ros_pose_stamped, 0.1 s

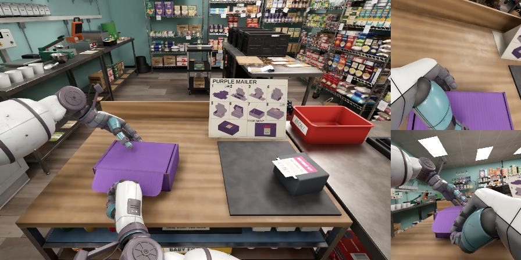R 605 244 51, 53 64 -55, 81 -20 55, 0, tips 21 52 151, 27 68 155, 9 55 82. L 819 233 90, -39 -70 -60, -85 2 53, 84, tips 21 -6 153, 30 -110 155, 6 -112 155. Base. Head 0 31. Camera 227 -1 513, 85 0 -52, 0 -100 0
right_pose: {position: {x: 0.6054, y: 0.2445, z: 0.0515}, orientation: {x: -0.614, y: -0.632, z: -0.471, w: 0.040}}
right_gripper: {position: 0.0000}
right_thumb: {thumb_x: 0.0210, thumb_y: 0.0521, thumb_z: 0.1509}
right_index: {index_x: 0.0266, index_y: 0.0679, index_z: 0.1551}
right_middle: {middle_x: 0.0090, middle_y: 0.0548, middle_z: 0.0817}
left_pose: {position: {x: 0.8190, y: 0.2330, z: 0.0903}, orientation: {x: 0.695, y: -0.563, z: 0.077, w: 0.441}}
left_gripper: {position: 0.0844}
left_thumb: {thumb_x: 0.0214, thumb_y: -0.0059, thumb_z: 0.1534}
left_index: {index_x: 0.0296, index_y: -0.1098, index_z: 0.1546}
left_middle: {middle_x: 0.0060, middle_y: -0.1117, middle_z: 0.1546}
base: {forward: 0.0000, left: 0.0000, turn_left: 0.000}
head: {pan: 0.000, tilt: 0.548}

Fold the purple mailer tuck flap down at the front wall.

right_pose: {position: {x: 0.6024, y: 0.2444, z: 0.0424}, orientation: {x: -0.615, y: -0.633, z: -0.469, w: 0.041}}
right_thumb: {thumb_x: 0.0219, thumb_y: 0.0572, thumb_z: 0.1499}
right_index: {index_x: 0.0266, index_y: 0.0589, index_z: 0.1521}
right_middle: {middle_x: 0.0090, middle_y: 0.0542, middle_z: 0.0853}
left_pose: {position: {x: 0.8200, y: 0.2332, z: 0.0950}, orientation: {x: 0.699, y: -0.517, z: 0.048, w: 0.493}}
left_gripper: {position: 0.0822}
left_thumb: {thumb_x: 0.0216, thumb_y: -0.0058, thumb_z: 0.1533}
left_index: {index_x: 0.0296, index_y: -0.1100, index_z: 0.1546}
left_middle: {middle_x: 0.0053, middle_y: -0.1063, middle_z: 0.1540}
base: {forward: -0.0001, left: 0.0000, turn_left: 0.000}
